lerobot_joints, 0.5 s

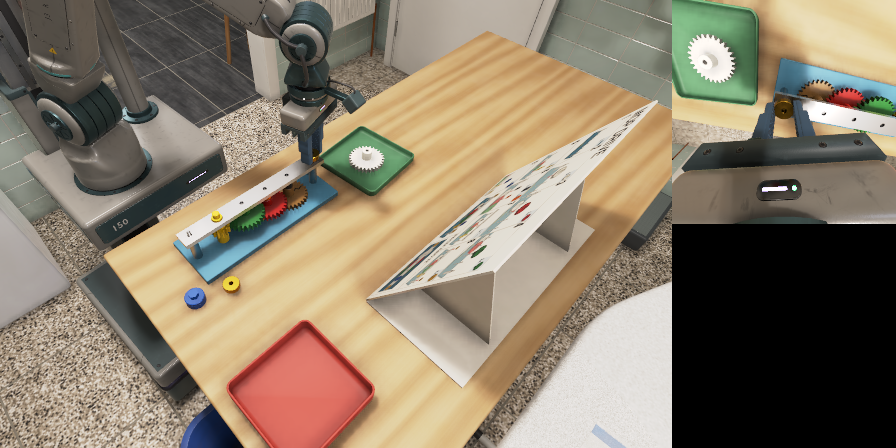R joints -17 17 17 105 -5 58 -158, 456 235 90, 0 0 -100, 24 -97 0, 25. Torso joints 421. Base. Camera 885 -177 617, -41 47 -78, 74 68 1
{"j1.pos": -16.7, "j2.pos": 16.8, "j3.pos": 16.7, "j4.pos": 105.5, "j5.pos": -5.4, "j6.pos": 58.4, "j7.pos": -158.4, "grip.pos": 23, "t1.pos": 421.0, "forward.pos": 0.0, "left.pos": 0.0, "turn_left.pos": 0.0}

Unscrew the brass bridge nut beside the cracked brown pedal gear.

{"j1.pos": -16.5, "j2.pos": 16.4, "j3.pos": 16.7, "j4.pos": 105.8, "j5.pos": -5.0, "j6.pos": 58.0, "j7.pos": -158.8, "grip.pos": 36, "t1.pos": 421.0, "forward.pos": -0.1, "left.pos": 0.0, "turn_left.pos": 0.0}
